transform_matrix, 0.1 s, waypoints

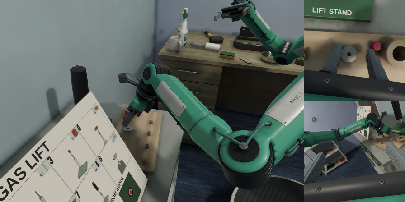R 519 -52 348, -17 98 -7, 94 14 -31, 110. L 606 490 47, 43 20 -88, 43 -90 0, 44. Camera 99 1016 549, 53 -69 -50, -78 -63 4
right matrix: 0.294 0.940 -0.170 0.519 0.120 0.141 0.983 -0.052 0.948 -0.310 -0.071 0.348; gripper: 0.110
left matrix: 0.793 0.433 0.428 0.606 0.382 -0.901 0.204 0.490 0.474 0.002 -0.881 0.047; gripper: 0.044

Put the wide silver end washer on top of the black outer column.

right matrix: 0.294 0.941 -0.170 0.519 0.119 0.141 0.983 -0.052 0.949 -0.309 -0.070 0.348
left matrix: 0.793 0.433 0.428 0.604 0.382 -0.901 0.204 0.495 0.474 0.001 -0.881 0.045
